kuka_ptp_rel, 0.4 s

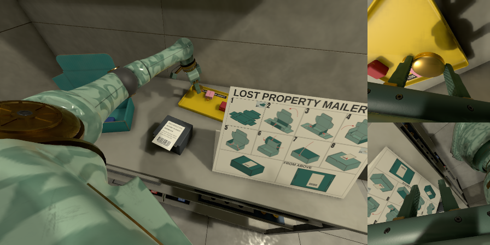R joints 104 65 -73 110 148 -111 -13, 477 -254 255, -4 37 -93, -99 -12 -1, 35. L joints 72 46 -44 57 98 -91 -4, 669 442 64, 30 -17 -94, 51 86 0, 57. Torso joints 195. Base. Head 45 50. Camera 187 55 513, 45 45 -77, 71 -71 0

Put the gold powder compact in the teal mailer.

L: PTP_REL {A1 3.19, A2 1.16, A3 0.24, A4 2.05, A5 2.66, A6 -5.48, A7 3.88}
L: GRIP(52.1)
